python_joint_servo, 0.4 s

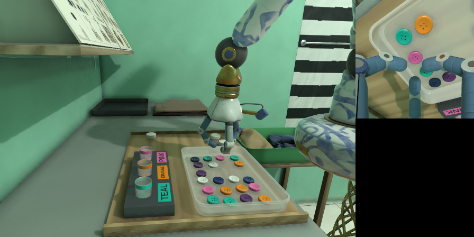R joints -40 36 -38 121 33 34 -56, 447 38 844, 1 -7 -100, 81 58 -3, 25, tips 0 -21 133, 17 10 133, -18 10 132. Torso joints 524. Base. Camera 570 592 1092, 0 -96 -28, -100 0 2
arm.servo_j([-0.701, 0.629, -0.671, 2.108, 0.570, 0.595, -0.983])
arm.gripper.move(0.025)
arm.move_thumb(0.000, -0.021, 0.133)
arm.move_index(0.017, 0.010, 0.133)
arm.move_middle(-0.018, 0.010, 0.132)
torso.move(0.524)
base.move(0.000, 0.000, 0.000)

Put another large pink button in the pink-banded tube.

arm.servo_j([-0.664, 0.667, -0.624, 2.106, 0.603, 0.554, -1.006])
arm.move_index(0.017, 0.010, 0.132)
